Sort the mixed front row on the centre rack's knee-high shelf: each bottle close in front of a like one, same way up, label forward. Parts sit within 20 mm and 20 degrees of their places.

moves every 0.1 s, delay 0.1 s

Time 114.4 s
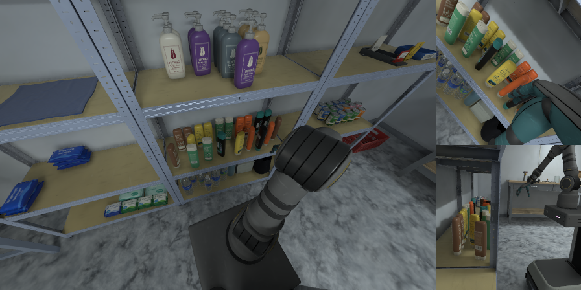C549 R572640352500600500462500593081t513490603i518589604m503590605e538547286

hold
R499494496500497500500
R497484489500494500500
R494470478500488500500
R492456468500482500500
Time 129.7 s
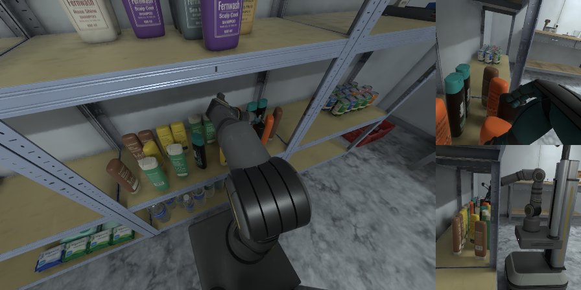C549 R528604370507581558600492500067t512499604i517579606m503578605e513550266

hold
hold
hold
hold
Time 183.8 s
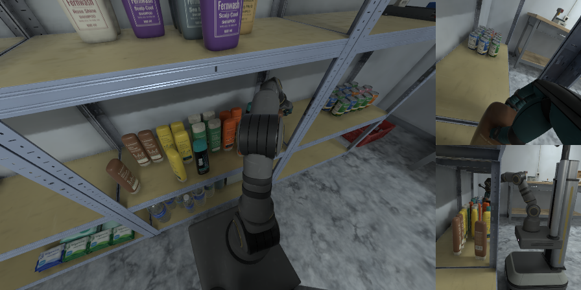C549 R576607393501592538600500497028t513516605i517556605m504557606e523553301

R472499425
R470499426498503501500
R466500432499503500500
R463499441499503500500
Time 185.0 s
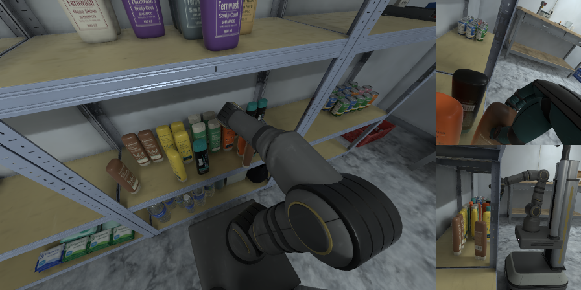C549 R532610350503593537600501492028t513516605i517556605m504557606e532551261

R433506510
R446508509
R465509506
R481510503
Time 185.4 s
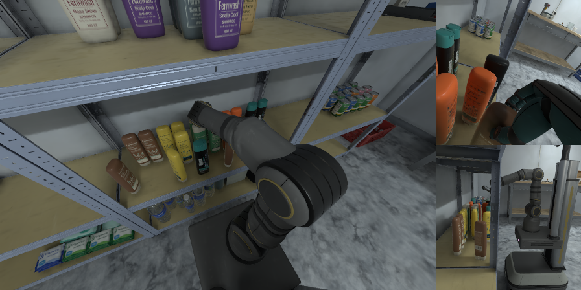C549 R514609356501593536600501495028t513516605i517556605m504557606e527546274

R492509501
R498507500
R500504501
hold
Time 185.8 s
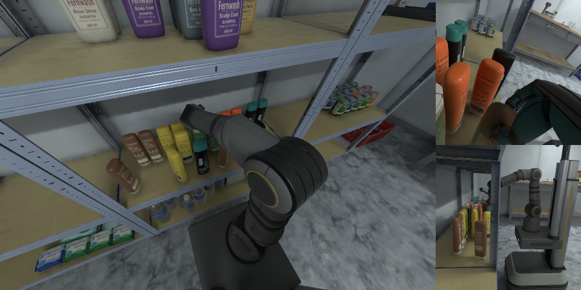C549 R509612356501593536600501495028t513516605i517556605m504557606e525546276

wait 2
R500503501t501518496i500489497m500493497
R499503501t499500500i500499500m500499500
Rt500499500i500501500m500501500
R498501501t500499500i500502500m500502500
R498494501t500499500i500503500m500503500
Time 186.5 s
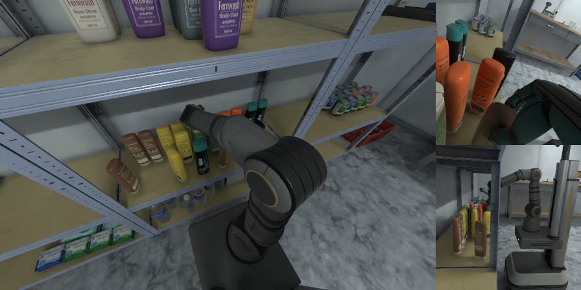C549 R506616354501593536600501494031t513513605i517557606m504557606e521550274

R499486501t500498500i500503500m500503500
R500477500t500495499i500508499m500509499
R500473499500499499500t500492499i500512499m500512499
R492474496503495498500t500488499i500516500m500516499
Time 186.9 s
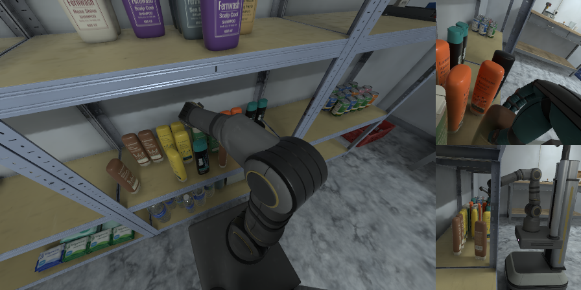C549 R506613354501593536600501494037t513512605i517561605m504562606e521550274

R482477492505490496500t500490500i501514500m500513500
R466482486507483496500t500494500
R452486481508477496500
R442491476508472497500i500501500
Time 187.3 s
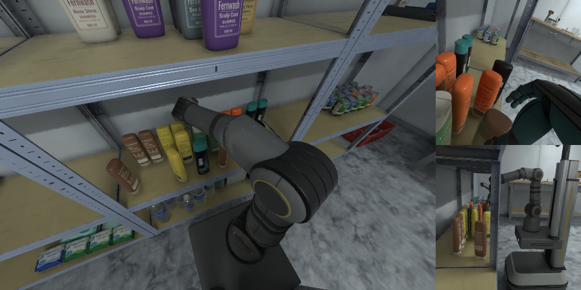C549 R501605352501592540600498502065t513500604i518578605m503578605e523549271

R437495474508469499500
R435499472508468500500
R434501472508467501500
R436503472508468502500
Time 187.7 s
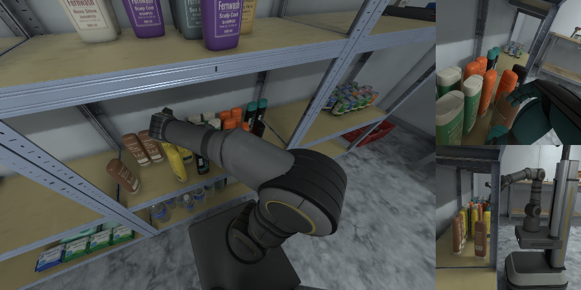C549 R482603345490588546594494532066t513500604i518579605m503579606e525549267

R439504474507469503500
R447504477506473503500
R457504481505477503500
R472503488
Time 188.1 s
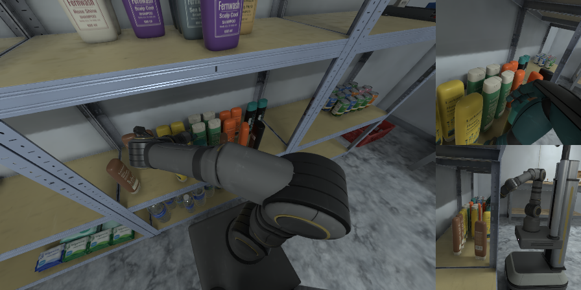C549 R463604337473584547579492561066t513500604i518579605m503579606e525550266

R485502494501492502500
hold
hold
hold
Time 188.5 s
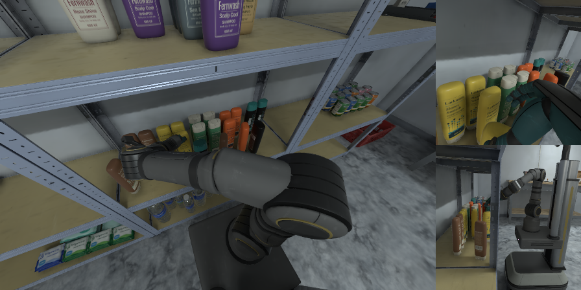C549 R455604334465582545571492570066t513500604i518579605m503579606e525550266

hold
R501507500500498500500t500504500i500496500m500498499
R501516500500497500500t500510500i500491500m500492499
R502525500500496500500t500514500i500487500m500488500
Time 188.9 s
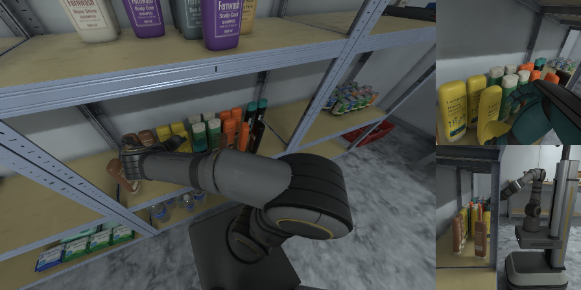C549 R455605334464582545570492571063t513501604i518577605m503578605e525550266

R502530500t500513500i500487500m500488500
R501528500t500512500i500488500m500488500
R501524500t500510500i500488500m500488500
R500516501t500509500i500489500m500488500
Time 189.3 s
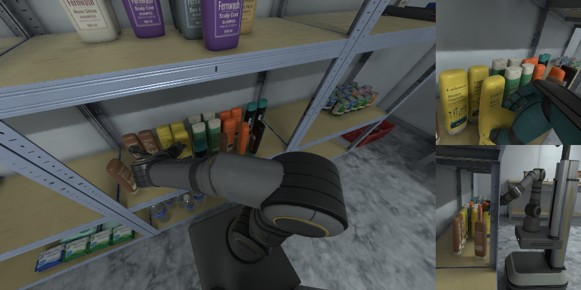C549 R455614334463582544568492573034t513516604i518562605m504563605e524549266

R501509501t500502500i500498500m500501500
Rt500515496i500491497m500499498
Rt501528491i499484494m500495497
Rt501530489i499481493m500492497
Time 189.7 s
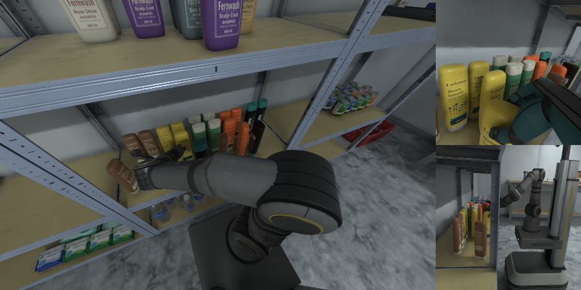C549 R455616334463582544568492573030t514518604i518560605m504561605e523549267

R501501501t501531489i499478493m500489497
R501495501t501530489
R500490501
R500489502
hold
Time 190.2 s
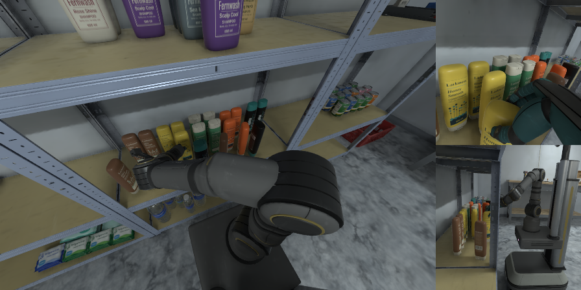C549 R455615334463582544568492573029t512518604i518559605m503560605e523549267

hold
hold
hold
hold
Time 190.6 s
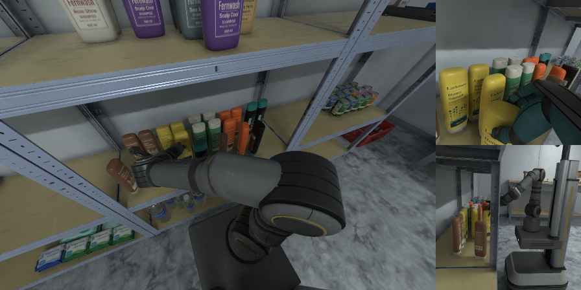C549 R455614334463582544568492573029t512518604i518559605m503560605e524549267

R499495503500491500500e511500498
R497492507500481500500t505531488
R495489511499468500500
R492488515499458501500
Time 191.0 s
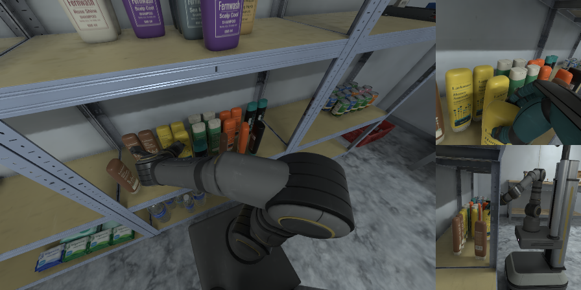C549 R454613335459582539560492580029t512518604i518559605m503560605e526550266

R490490517499454501500
R487491518499453501500
R485494517500457501500
R483496517500462501500
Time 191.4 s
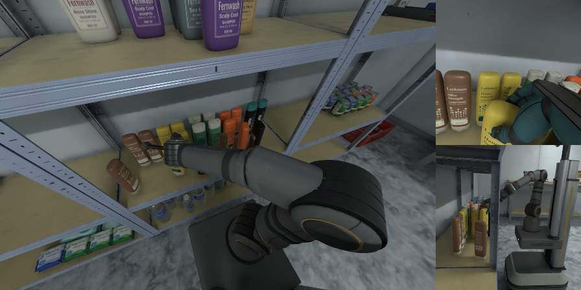C549 R450611339446583514517495598029t512519604i518559605m503560605e535551264

R481498518501468502500
R480500520500473501500
R481502522500478501500
R483504525500482500500e497505545
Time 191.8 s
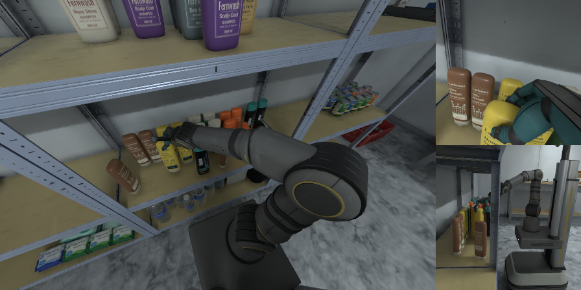C549 R445611343444582494483495598029t512519604i518559605m503560605e536551272

R490506528500486500500e501508544
R497509529500489500500e504510542
R502513523e503509531
R502513514
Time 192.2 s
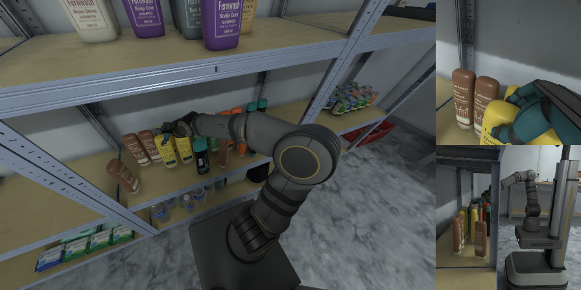C549 R445609353445582485467495594029t512519604i518559605m503560605e539549288

R502511506
R501508502
hold
hold
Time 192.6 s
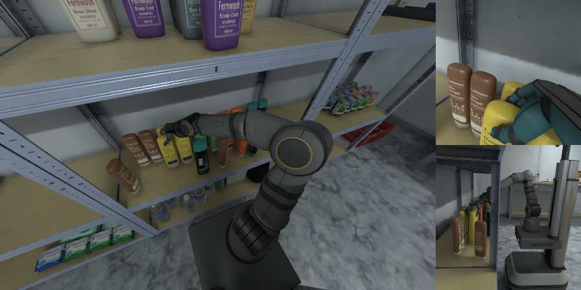C549 R445613355446582484465495594029t513519604i518559605m503560605e540551293

hold
hold
R500502500t502516496i499489497m500494499
R500502499t499500500i500499500m500499500
Rt500499500i500501500m500501500
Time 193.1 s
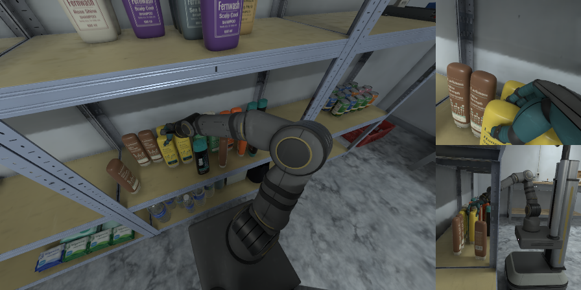C549 R442616353445582485466495594029t513518604i518559605m503560605e536554290

R501500498t500499500i500502500m500502500
R501493498t500499500i500502500m500503500
R501484499t499498500i500502500m500503500
R500474500t499492500i500508500m500508500
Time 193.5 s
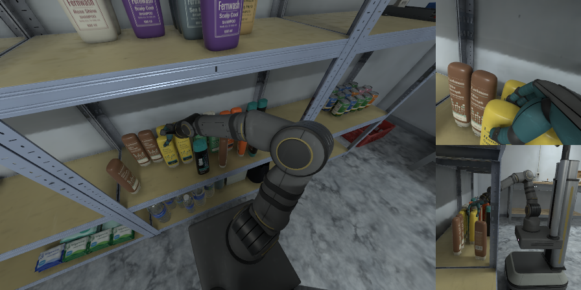C549 R442616353445582485466495594034t513516605i519562606m503563605e536554290

R499470500t499488500i499512500m500513500
R490471496503501497500t500485500i499516500m500516500
R477476490507502493500i499511500m500510500
R460484480511501488500t500494500m500504500
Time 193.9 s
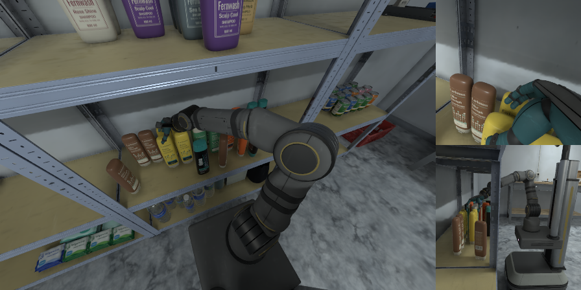C549 R441607352446583486467494594061t513503605i518576606m503577606e536553287

R448492473512497485500
R444497469510490486500
R447499469507483489500
R454499471503476494500
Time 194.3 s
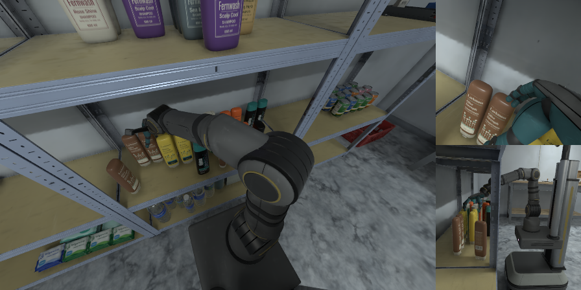C549 R427605345460591494462489592067t512500605i518579606m503579605e519550277

R462500474499471498500
R468500476494466502500
R472499476491462504500
R474497475488456507500
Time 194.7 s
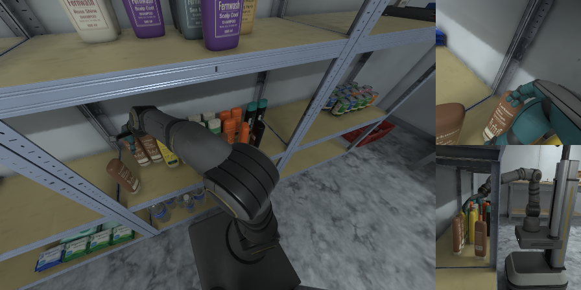C549 R415605336467593482436492576067t512500605i518579606m503579606e506552273

R475497474485453510500
R477497474483452511500
R480497475481453511500
R484498478482459509500
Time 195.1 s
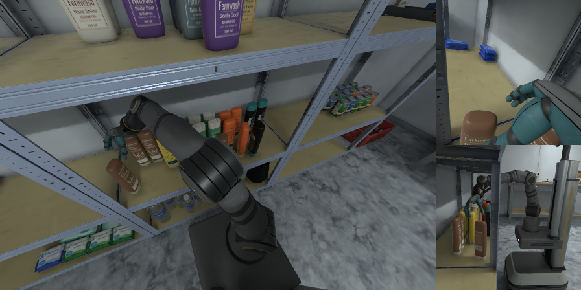C549 R407605327476586455408495539067t512500605i518579606m503579606e495557280

R489499482485467507500
R495499489489479505500
hold
hold
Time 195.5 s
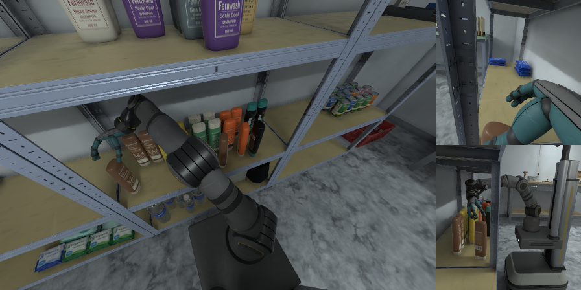C549 R407601323490576436401492506067t512500605i518579606m503579606e489563293

hold
hold
hold
R500508500t500504500i500496500m500495500
R500517499500499500500t500509500i500491500m500489500
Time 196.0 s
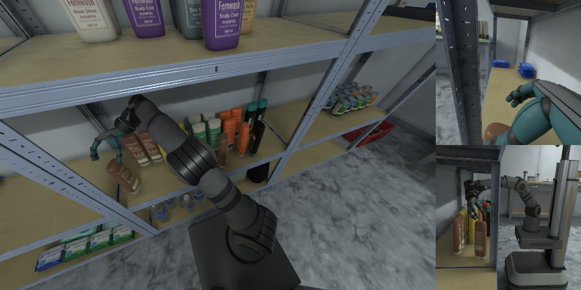C549 R407601322490575435401491504067t512500605i518579606m503579606e488564295

R500527499t500510500i500490500m500488500
R501531500t500510500i500491500m500488500
R501530500t500509500i500490500m500488500e493505499
R501525500t500509500i500489500m500487500
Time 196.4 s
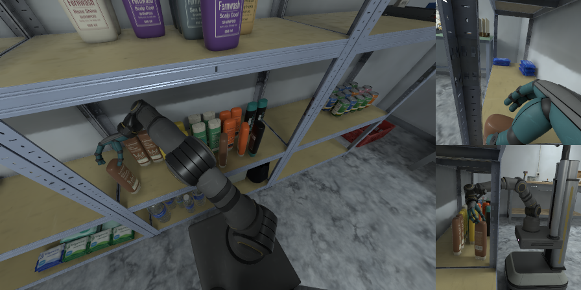C549 R407607322491575435400491504047t513509605i517569606m503567606e487565295

R500516500t500509500i500487500m500489500
Rt500510500i500493500m500497500
Rt500498500i500495500m500500499
Rt500512497i500491497m500494497
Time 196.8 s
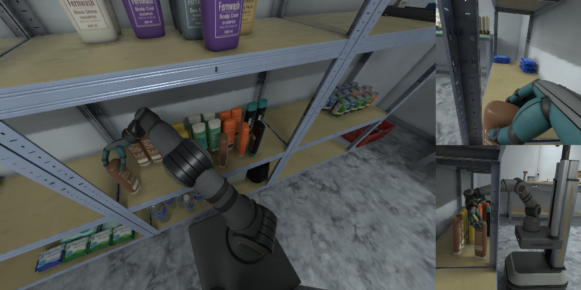C549 R403617321490575435401491505031t513515605i518558606m503558607e482570293

Rt501523493i499483494m500488496
R501501500t502534487i499478491m501486495
hold
R501500500t502534488
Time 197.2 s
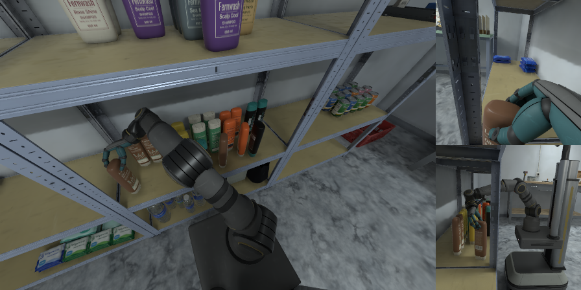C549 R403617321490575435401491504029t514515605i517556605m503557605e482570293

R501494500m500487495
R500489500t501533488
R500488500
R500490500500500500500
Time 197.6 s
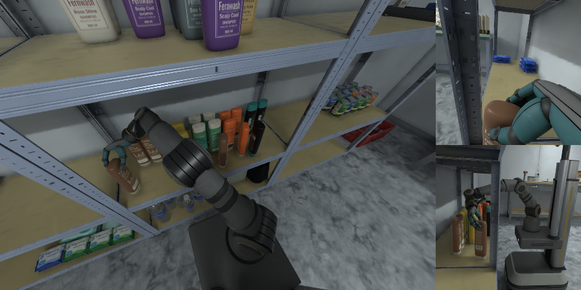C549 R407613322491575435400491504029t513515604i517556605m503557605e486566295

R501494501
hold
hold
hold
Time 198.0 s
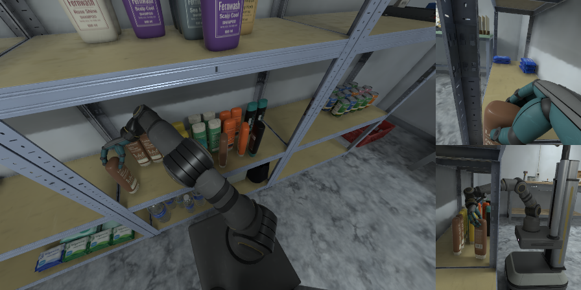C549 R407611322491575435400491504029t512516604i517556605m503557605e486566295

R503494503501508500500
R506491506501517499500
R510488511501529499500
R513488515500538498500
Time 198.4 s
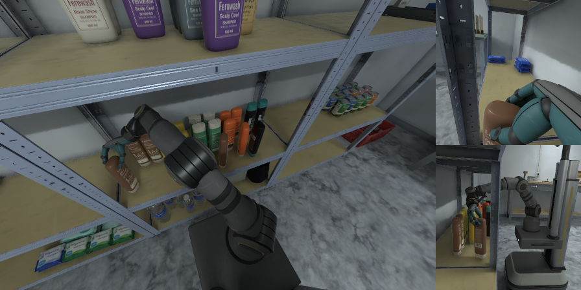C549 R407610323485576436401492513029t512516604i517556605m503557606e488564293

R516490518500545498500
R517492518500548498500
R517494519500550498500
R515497521500550498500
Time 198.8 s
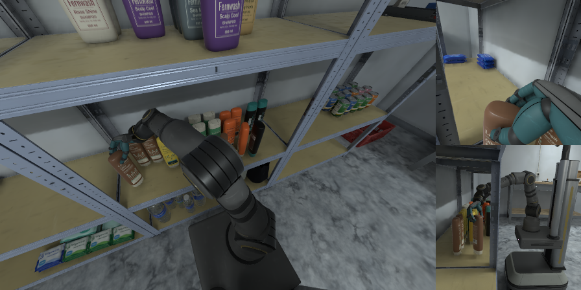C549 R410607329460576449417494556029t512516604i517556605m503557606e499553284

R511501522500547498500
R506505524500542499500
R499508525500533499500t505534488
R494510525500524500500
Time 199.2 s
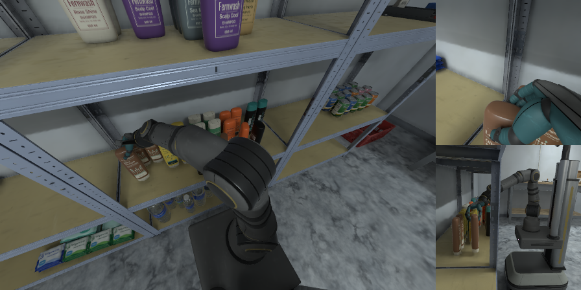C549 R410612334442577473454496589029t512516604i517556605m503557606e506552276

R493511519500514500500e478507494
R496511512e484506497
R498509505e491504499
R500507502e496502501
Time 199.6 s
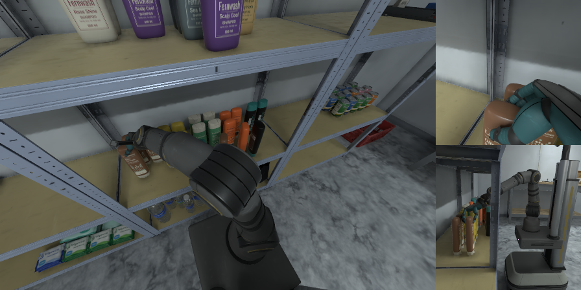C549 R411612342439577482468497595029t513515605i517556605m503557606e504550276

Re498501501
hold
R501500501
hold
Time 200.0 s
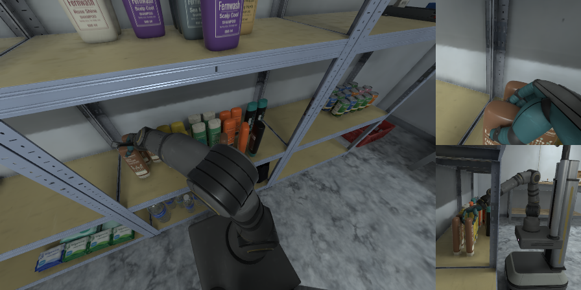C549 R411613342439577483468496595029t513515605i517556605m503557605e503551277

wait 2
R500500500t501518496i500489497m500493498
R501500499t499500500i500499500m500499500
Rt500499500i500501500m500501500
R501499499t500499500i500502500m500502500
R501492499t500499500i500503500m500503500
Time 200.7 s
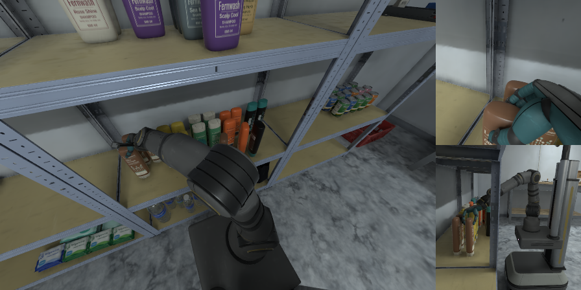C549 R408617340439577483469496595033t513512605i517557605m503558606e500554274

R501483499i500503500m500503500
R501473500t500495500i500508500m500508500
R503469501t500492500i500513500m500513500
R512470503501498500500t500488500i500517500m500516500
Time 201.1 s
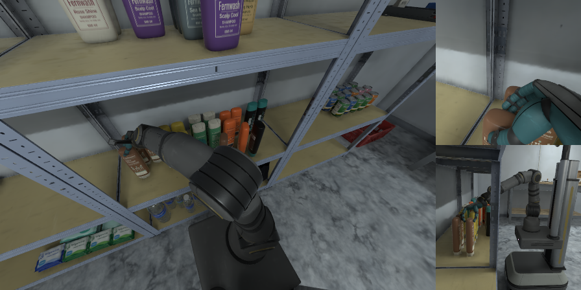C549 R408612340439577483469496595041t513510605i518563606m503563606e501554273

R526475505502496500500i500513500m500513500
R545484507504493500500m500508499
R561492506506490499500t500498499
R572497506509490495500
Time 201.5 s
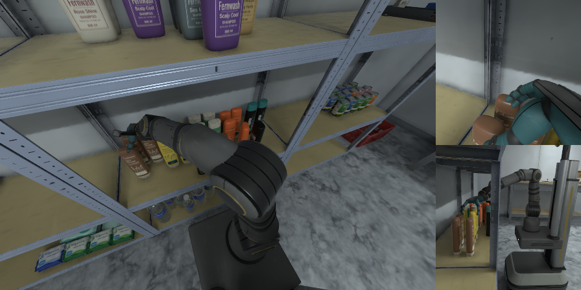C549 R416605341440578483465494593066t513500605i518578606m503578605e508551273

R577499505511491491500
R576499503515494485500
R573497501517497479500
R568496500519500472500
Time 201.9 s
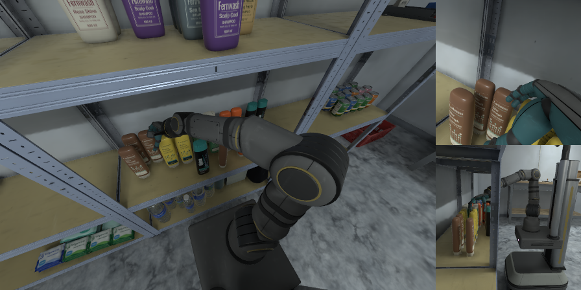C549 R439605342448585487456487589067t513500604i518578606m503579605e532550276

R564496500519504467500
R560496501518506462500
R557496502517509460500
R553496503514510458500
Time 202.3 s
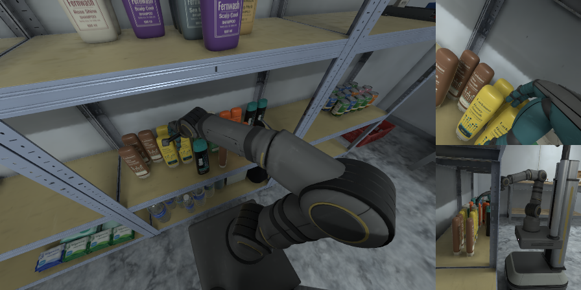C549 R460604342479598506453485587067t513499604i518578606m503579605e540552265

R549496503512511459500
R541496503509511463500
R533497503507509470500
R521498503504506479500
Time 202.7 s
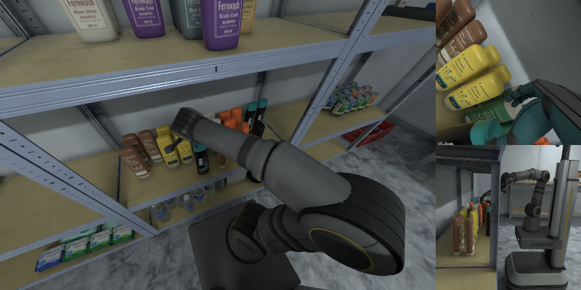C549 R476603343521596518458492590067t513499604i518578606m503579605e537552259

hold
hold
R502500500500501498500
R501500500
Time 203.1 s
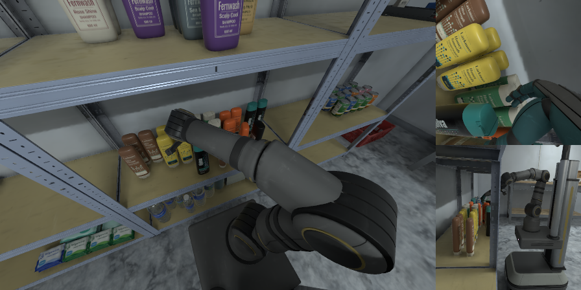C549 R480603343535592519461496592067t513499604i518578606m503579605e535551260

hold
R500501501t500505500i500499499m500497500
R500508501t500511500i500493499m500491500
R501515501t500514501i500489500m500488501
R501522500t500514500i500487500m500488500
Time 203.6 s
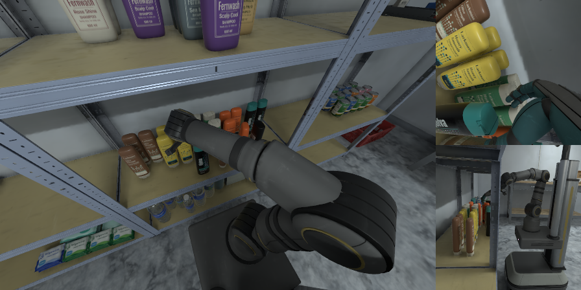C549 R480603343535592519461496592060t513503604i518576605m503576605e535551260

R501525500t500512500i500487500m500488500
R500524500t500510500i500488500m500487500
R500521500t500496500i500491500m500488500
Rt501504499i500498499m500500499
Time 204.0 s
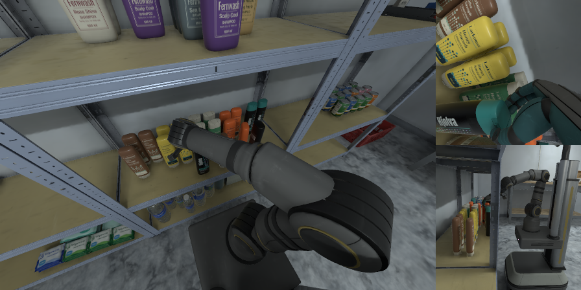C549 R480610343535592519461496592034t513516605i518562605m503562606e534551260

R501508501499499500500t502519496i500493498m501499498
Rt504534490i500488496m501498498
Rt504532489i499483495m501493497
R500502500t504531489i499479494m500488497
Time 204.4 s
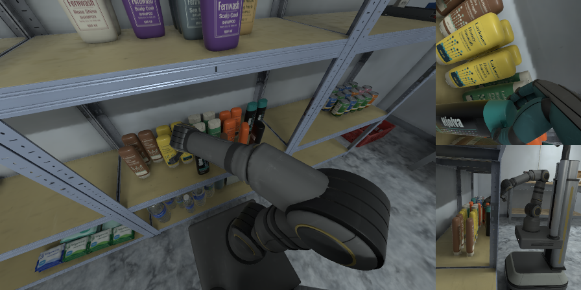C549 R480613343535592519461496592031t512518604i518561605m503561605e533551260

R500501500i499478493m500487496
R500496500t505530489
R501490501
R500489501
R500491501
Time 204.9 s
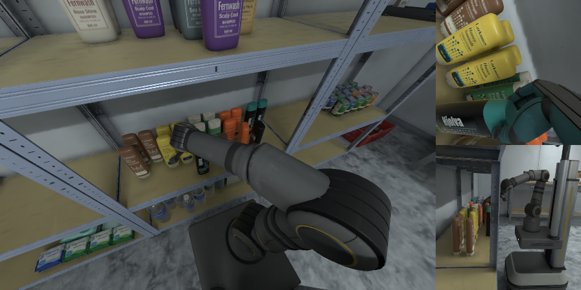C549 R480612343535592518461497592030t513518604i517561605m503560605e533551260

Rm501490497
hold
hold
Re504500504
